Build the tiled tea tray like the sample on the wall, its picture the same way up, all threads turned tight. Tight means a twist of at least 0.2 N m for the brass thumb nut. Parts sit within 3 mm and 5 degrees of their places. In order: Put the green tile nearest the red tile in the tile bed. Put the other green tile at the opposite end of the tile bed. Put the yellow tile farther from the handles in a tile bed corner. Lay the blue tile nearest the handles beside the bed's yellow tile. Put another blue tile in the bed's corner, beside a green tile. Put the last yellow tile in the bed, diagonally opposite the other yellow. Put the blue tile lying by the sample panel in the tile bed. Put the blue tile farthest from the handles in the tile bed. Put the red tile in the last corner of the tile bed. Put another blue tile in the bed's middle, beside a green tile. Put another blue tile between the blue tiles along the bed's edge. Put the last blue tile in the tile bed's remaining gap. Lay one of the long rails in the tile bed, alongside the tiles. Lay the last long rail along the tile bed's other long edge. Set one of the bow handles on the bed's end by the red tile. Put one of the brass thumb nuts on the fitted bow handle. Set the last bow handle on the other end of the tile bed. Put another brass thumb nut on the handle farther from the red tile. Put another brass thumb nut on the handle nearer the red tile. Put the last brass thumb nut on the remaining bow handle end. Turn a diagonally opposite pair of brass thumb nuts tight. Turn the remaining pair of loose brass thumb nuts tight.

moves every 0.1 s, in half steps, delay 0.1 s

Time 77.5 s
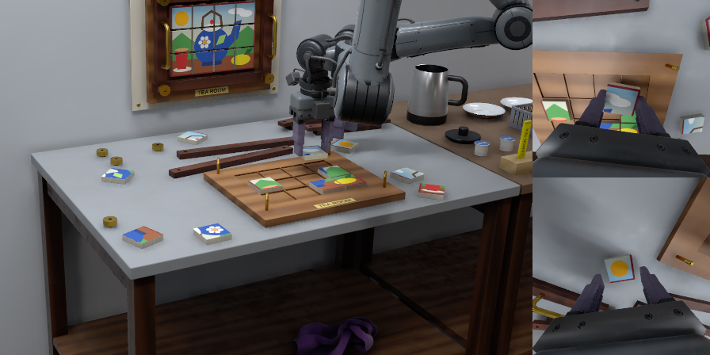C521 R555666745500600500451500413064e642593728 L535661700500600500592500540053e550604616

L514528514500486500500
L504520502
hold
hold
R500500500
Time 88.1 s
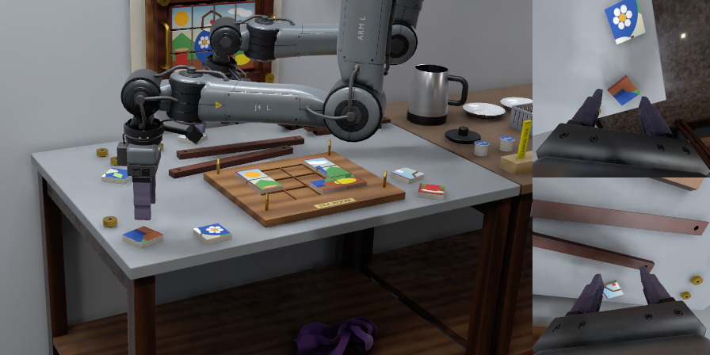C521 R475658731483598512441500419064e576603727 L455660613500600500491500400065e544604599

R445520594508476512500 L493512493500586500500
R462540566506484508500 L497522495500562500500
R482548534503492505500 L499532496500532500500
R495544511 L501536497500510500500
R500526500 L499524498
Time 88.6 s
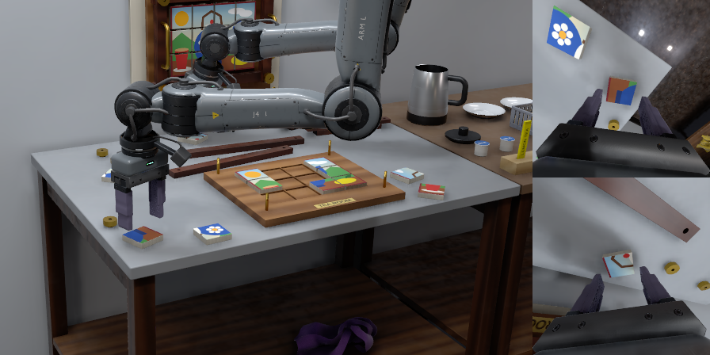C521 R464666750474596513455500411064e568601731 L454666611500600500436500423065e543604601

L500508500
hold
hold
R503508498
R503516498 L500500500
R502520499
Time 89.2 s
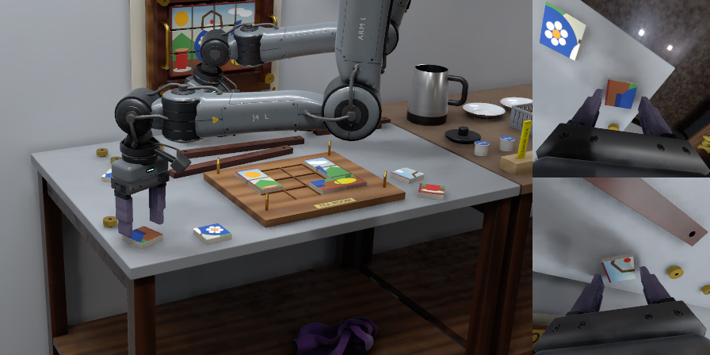C521 R464668750474596514454500411064e567600732 L454668611500600500436500423065e543604601

R500518500500500500460e497498507
R500512500500500500460e498498508
R500504500498500501460
R500500500
R500500500500500500500
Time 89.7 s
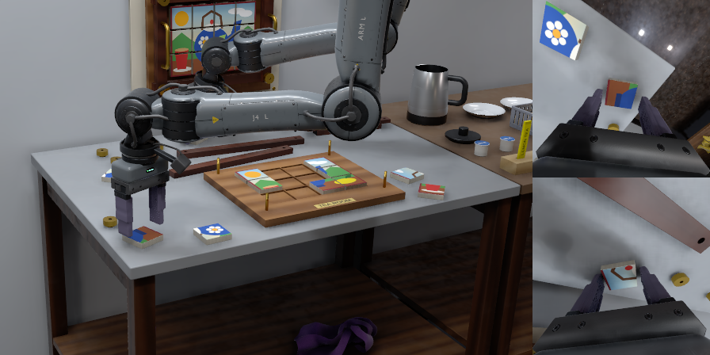C521 R465672750474596513455500411064e567600733 L454668611500600500436500423065e543604601

R500500500500500500460
R500500500500500500490
R500500500500500500490
R500496500500500500490
R502476499
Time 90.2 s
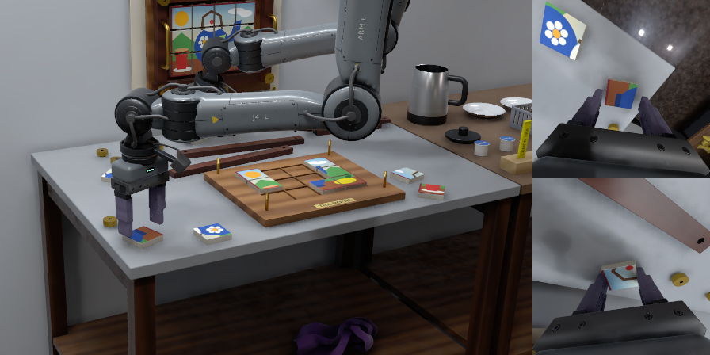C521 R465672750474596513455500411052e567600733 L454668611500600500436500423065e543604601

R504452492500498500500
R520442472500488500500
R540448449500476500500
R564470423500464500500
R580490403500454500500
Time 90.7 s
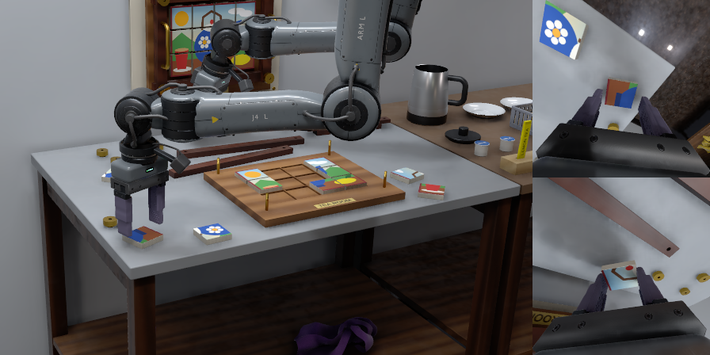C521 R471660742472595510466500406052e574602730 L453668611500600500436500423065e543604601

R585500393500450500500
R585502393500450500500
R586502392499450498500
R587502393499450498500
R586502392500450500500
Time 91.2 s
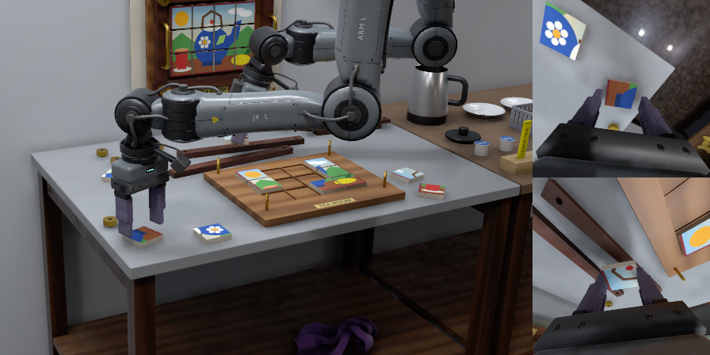C521 R492660716470595498508500400052e597603724 L454668611500600500436500423065e543604601

R585502397500452500500
R573504415500458500500
R552510434499468498500
R528522462499482498500
R512530485
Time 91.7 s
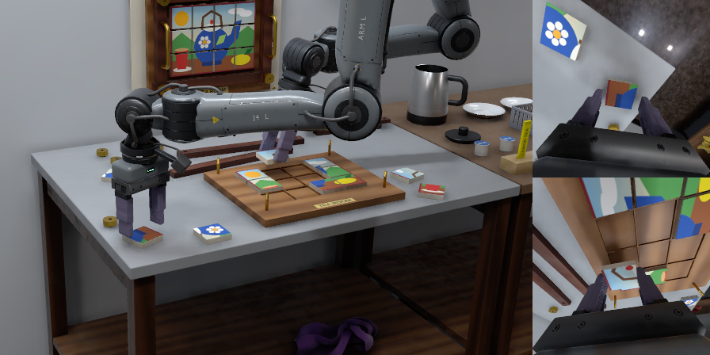C521 R512661691474596486547500412052e609600731 L454668611500600500436500423065e543604601

R503520498
hold
R498500501
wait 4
R500500500
hold
hold
hold
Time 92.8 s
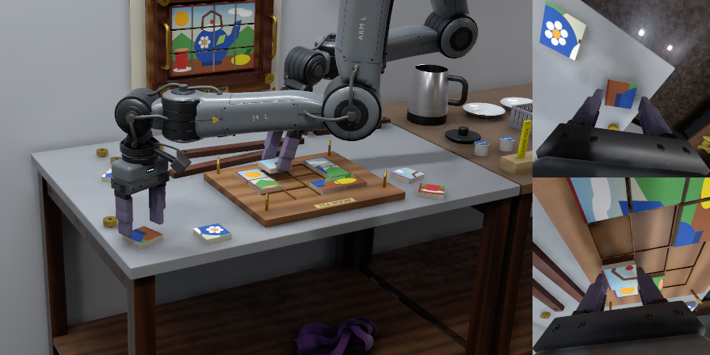C521 R514665689475596485549500413052e608600733 L454668611500600500436500423065e543604601

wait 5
R500506500 L503508501
R503512501 L503518501
R503514501 L503522501
R502514499500500500512 L500518500500500500460
R500508500 L500510500500500500460
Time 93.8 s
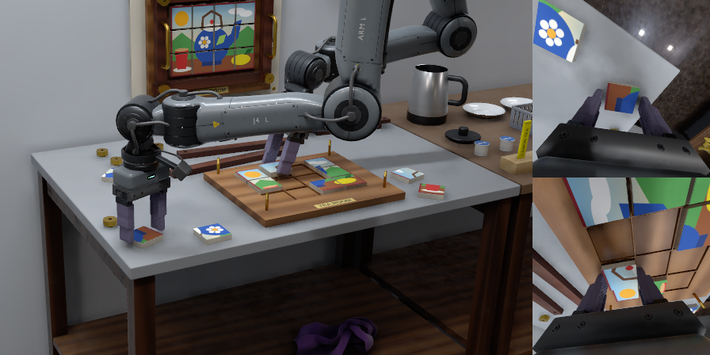C521 R514667689475596486549500413052e608599734 L454671611500600500436500423065e543604601

L500504500500500500460
R500500500 L500502500500500500460
L500500500500500500490
L500500500500500500490
R500496500 L500496500500500500490
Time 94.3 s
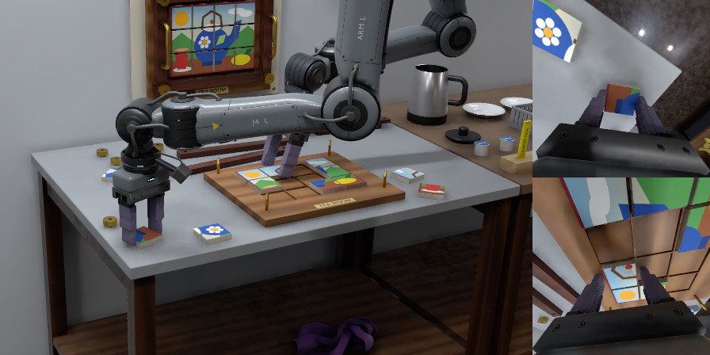C521 R514668689475596485549500413064e607599735 L454672611500600500436500423053e543604601

R500476500 L501476502
R504456499 L508452504500506500500
R519452497502504499500 L528432520500522500500
R535460495502510496500 L554426538500540500500
R557478495503514493500 L581452559500558500500
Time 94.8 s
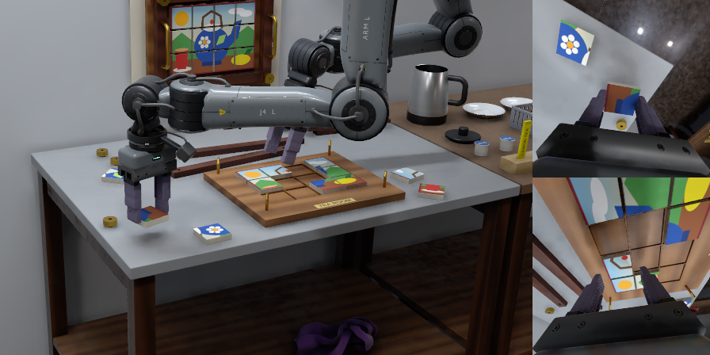C521 R517659688475596487547500412064e611599733 L458660614499600500428499431053e547604601

R575492493503518493500 L598482571499572498500
R584500492503522493500 L607496577501580497500
R582502493504522492500 L608500579502582499500e565484464
R580502490503522491500 L607500580502582499500
R582502486501522490500 L607500577500582500500
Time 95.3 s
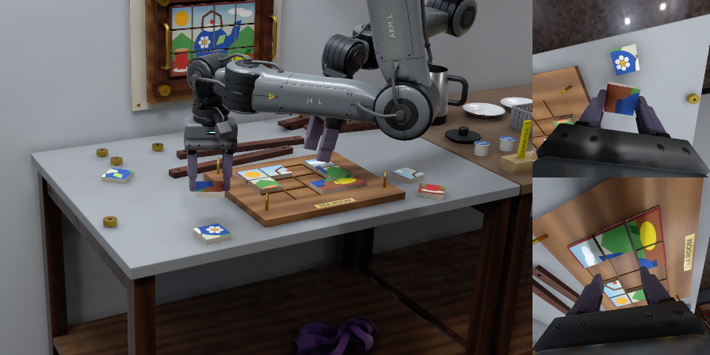C521 R537657686479598494530501404064e611592752 L486656634500600500400500494053e565601595

R585502486501520490500 L608502579502582499500
R586500488502520492500 L608502579501582497500
R587500490502520492500 L607502580501582497500
R586502488501520490500 L603504578502580499500
R588500484499522488500 L590518565502568499500
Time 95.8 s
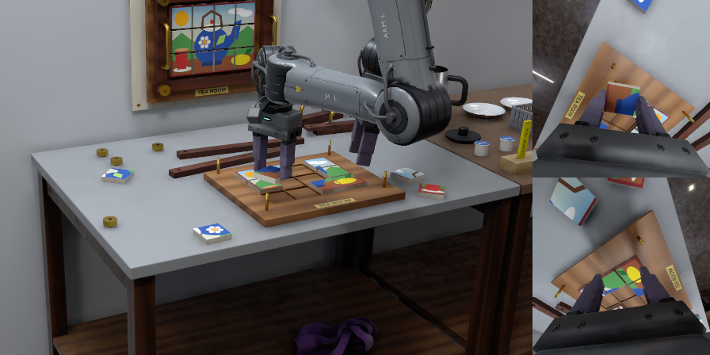C521 R560658684486599499509500400064e591586769 L515656655500600500425500566053e565599582

R590500483499522488500 L571532549499554498500
R585500486501520490500 L541540528499532498500
R583500488499520491500 L516540513502512499500
R585500486499520491500 L503526501
R582504486498520489500 L501510497
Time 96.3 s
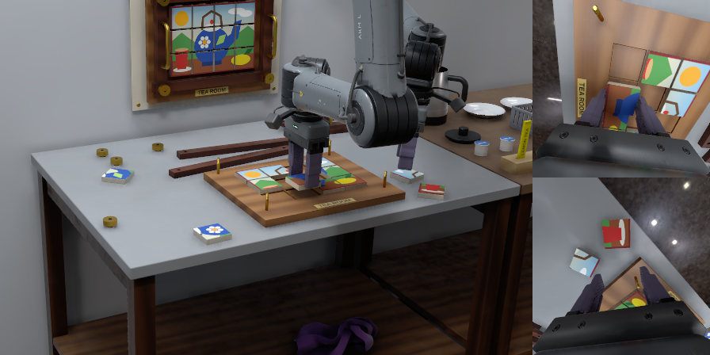C521 R583658680495600500488500401064e573587766 L528664664500600500451500587053e553601581

R565520490499516491500
R547538495498510494500
R524544496501506497500
R509540499
R500524500
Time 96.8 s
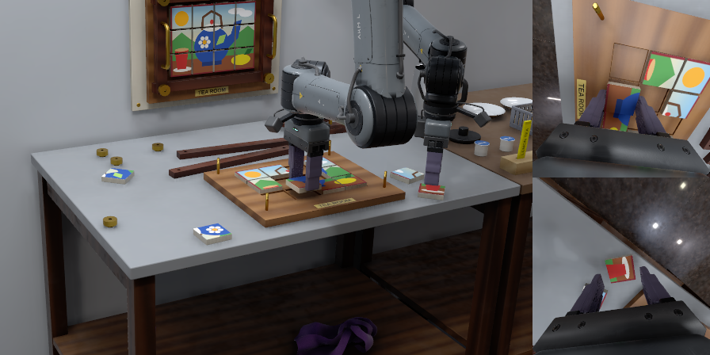C521 R596666678500600501477501403064e577591762 L528665664500600500450500587053e552601580

R498508501
hold
hold
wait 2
R500500500
hold
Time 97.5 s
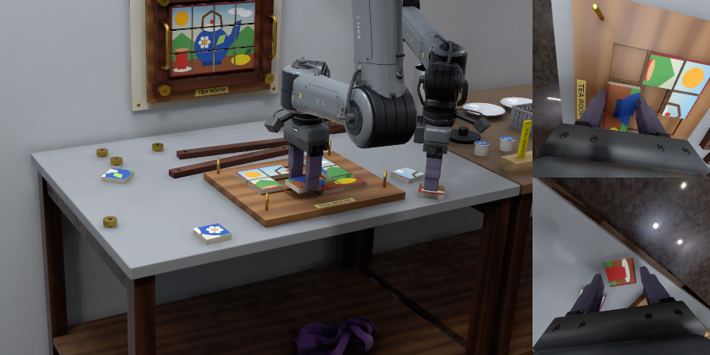C521 R596668678500600500477500403064e581591762 L528665664500600500450500587053e552601580

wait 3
R500508500 L500508500
R503516501 L500514500
R503518501 L500518500
R500514500498500501460 L500516500500500500512
R500508500500500500460 L500510500
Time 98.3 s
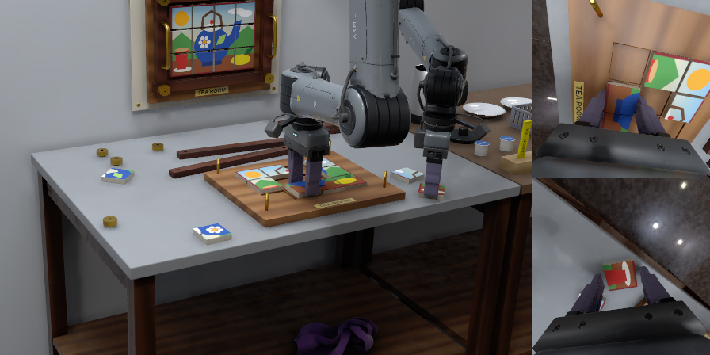C521 R596671678500600500477500403064e583591762 L528668664500600500450500587053e550601580

R498504501500500500460
hold
R501500502500500500460
R500500500500500500490
R500496500500500500490 L500496500
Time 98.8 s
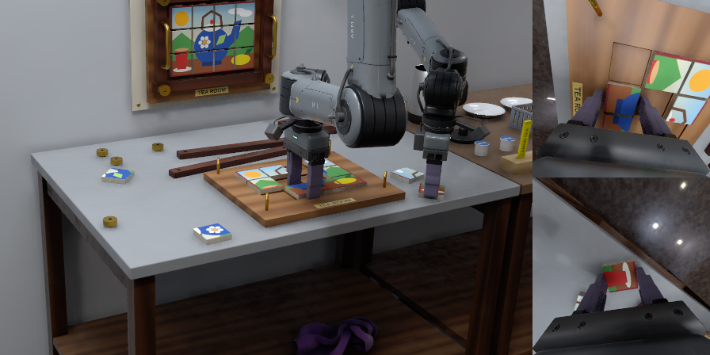C521 R596672678500600500477500403052e585591762 L528669664500600500450500587065e549601580

R497476499500500500490 L500474500
R491452497500498500500 L496454498500496500500
R464432490500490500500 L482450483500482500500
R433424480500482500500 L468456466500466500500
R412448473500476500500 L453476447498452501500
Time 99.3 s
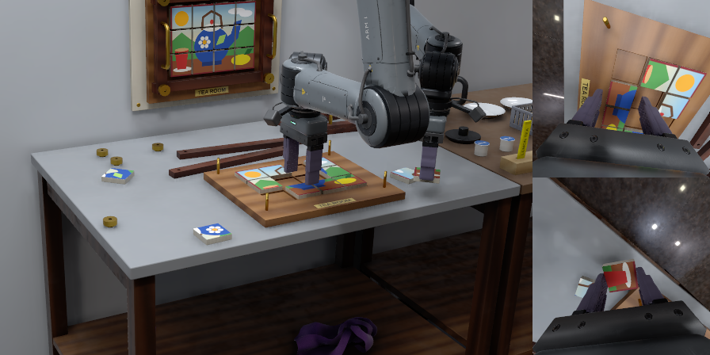C521 R590660676500600500482500402052e578590762 L526660661500600500442500582065e557600580

R401480470500472500500 L446494437498442501500
R390496468500470500500 L439500430500432500500
R373500465501466502500 L428498421500422500500
R362502463499464503500 L419498415500416500500
R356502462499462503500 L418500413498414501500
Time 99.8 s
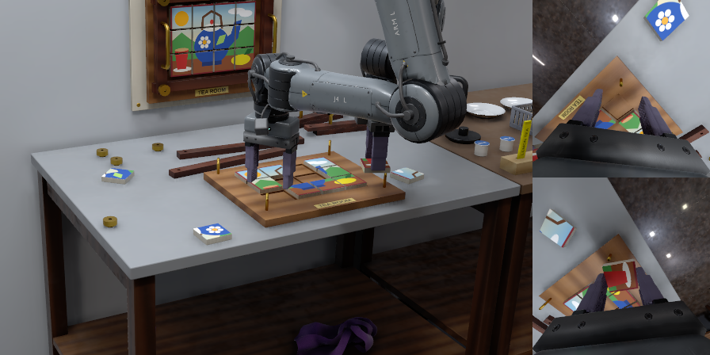C521 R560655668500600500511500401052e595596752 L509658643501600500405501532065e570597579

R359502462501462502500 L420500414498414501500
R358500461501462502500 L418500413499414503500
R369506463500466500500 L425510425499422503500
R393520470498472501500 L443528444498442501500
R426534480499480503500 L464542464498464501500
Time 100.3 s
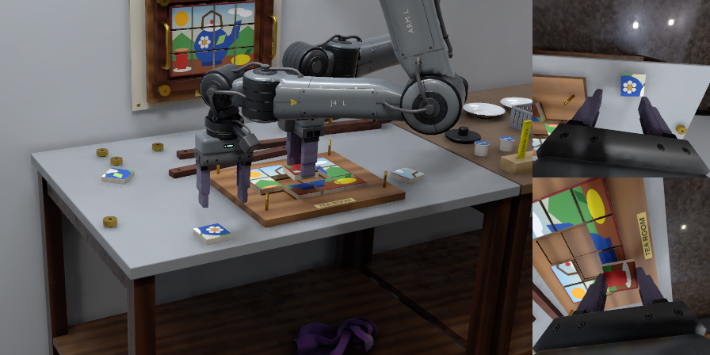C521 R523656659501600500544500410052e589604723 L488659620500600500410500457065e575598593

R464542490501490502500 L484546484498482501500
R489536498 L496536498
L501518502
hold
R501500497
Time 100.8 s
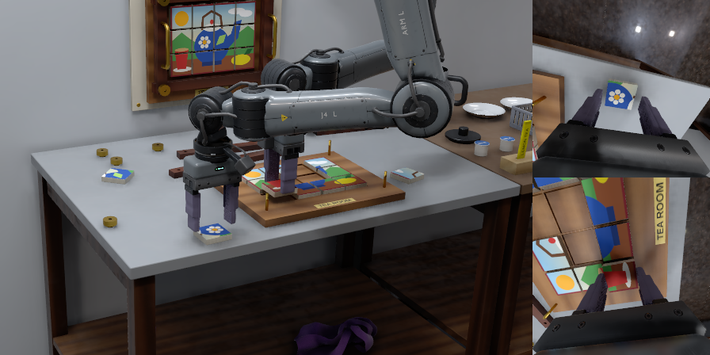C521 R516664657500600500550500413052e584604715 L485668617500600499416500446065e571599593

hold
hold
hold
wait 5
R498506501 L500508500
R498512501 L503514501
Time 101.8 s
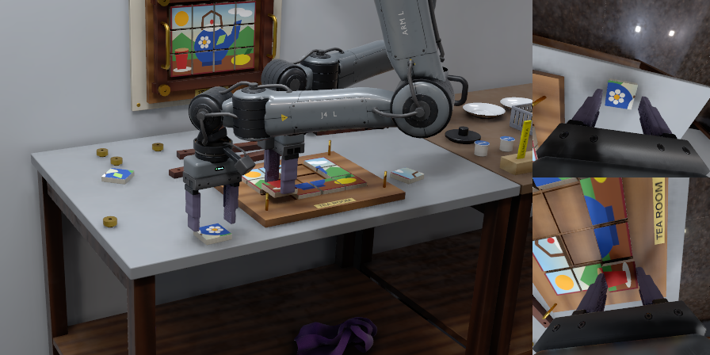C521 R516664657500600500550500413052e584604715 L485668617500600500416500446065e571599593

R500514500 L502516499
R502512499500500500512 L500516500502500499460
R500506500 L500510500502500499460
L498502501500500500460
L500500500
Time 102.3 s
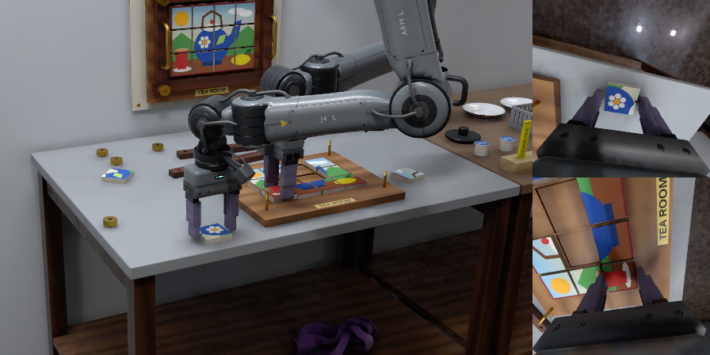C521 R516667657500600500550500413052e584604715 L485672617501600500416501446065e571599594

L500500500500500500460
L500500500500498500490
R501498502 L500496500500500500490
R501478502 L501476502500502500490
R507458503500504500500 L504452507500506500500
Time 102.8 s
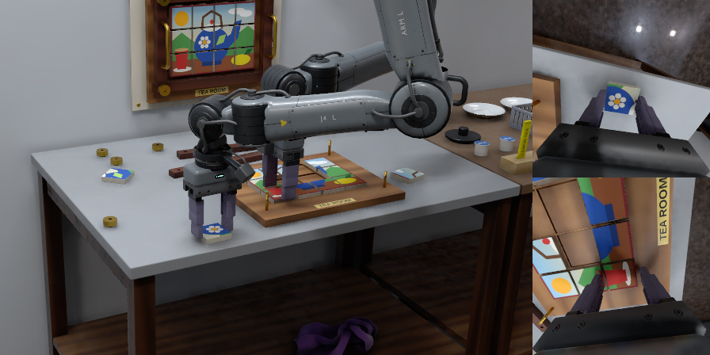C521 R516666657500600500550500413064e585604715 L485671617500600500416500446053e570599593

R521456513500512500500 L516432528500520500500
R539466526500522500500 L530426552500538500500
R560482539500532500500 L547450577500560500500
R573496545500540500500 L556480595500574500500
R578500549499542498500 L561496601500580500500
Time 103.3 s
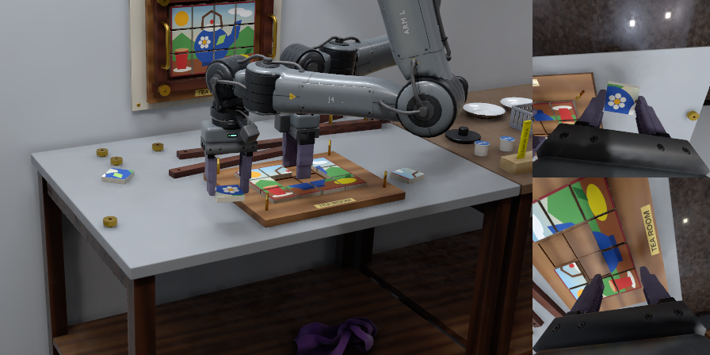C521 R526658663499600500531500405064e590604724 L493655630500600500402500479053e574598591

R577500550499542498500 L560500604502582499500
R577502550500542500500 L562502603501582497500
R579502550502544499500 L561502606502582499500
R579500550502544499500 L561502606502580499500
R578500549500542500500 L559504602502578499500
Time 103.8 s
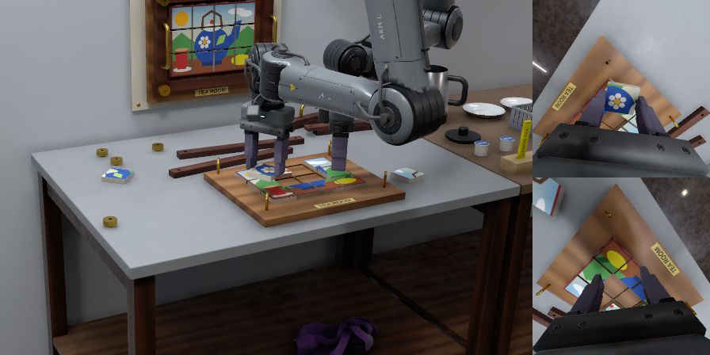C521 R548658677500600500490500400064e603598743 L510655658500600500416500554053e563600586

R577500550500542500500 L549516587500568500500
R578500549500542500500 L538530568500552500500
R577502547500542500500 L521538539501530497500
R578502549499544498500 L508538516501512497500
R577500547499542498500 L502526503
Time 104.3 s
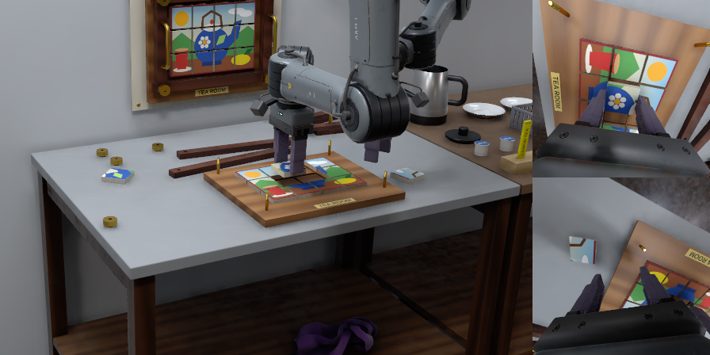C521 R570658690499600500451500413064e611586763 L521662676500600499450501587053e552603594

R575504544500540500500
R556522537501532502500
R541540528502522499500
R522546514500512500500
R508542504500504500500
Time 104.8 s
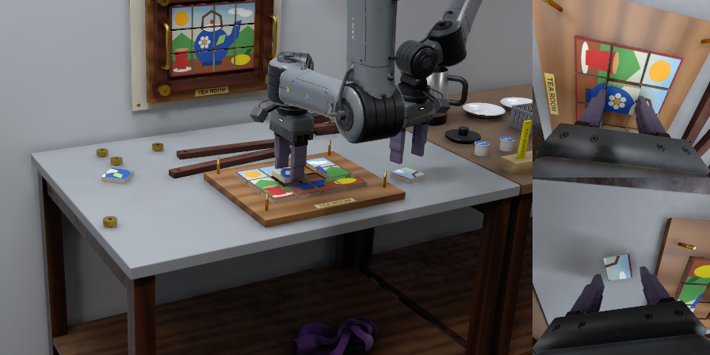C521 R585662699500600500428500430064e628573768 L521664676500600500450500587053e550604594

R500524500
R500508500
hold
hold
hold
